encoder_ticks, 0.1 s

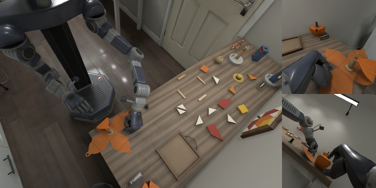R joints 56 -9 -64 126 19 -35 -24, 498 -76 68, 75 26 -60, 57 19 80, 22, tips 15 21 125, 15 72 126, 6 44 74, -10 40 66, -21 39 59. L joints 20 67 -56 57 74 -58 20, 664 21 12, -14 -56 -82, -97 24 0, 0, tips 21 -44 80, 17 -47 124, 6 -43 75, -10 -40 66, -22 -38 60. Torso joints 405. Base. Camera 839 -81 802, -33 34 -88, 59 80 8
2685,1949,1320,3477,2269,1652,1774,22,15,21,125,15,72,126,6,44,74,-10,40,66,-21,39,59,2273,2807,1409,2701,2887,1387,2273,0,21,-44,80,17,-47,124,6,-43,75,-10,-40,66,-22,-38,60,405,0,0,2048

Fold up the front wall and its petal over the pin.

2691,2085,1258,3432,2190,1671,1964,22,15,21,125,15,72,125,6,44,74,-10,40,66,-21,39,59,2270,2807,1408,2697,2887,1388,2272,0,22,-44,80,16,-52,126,6,-43,75,-10,-40,66,-22,-38,59,405,0,0,2048
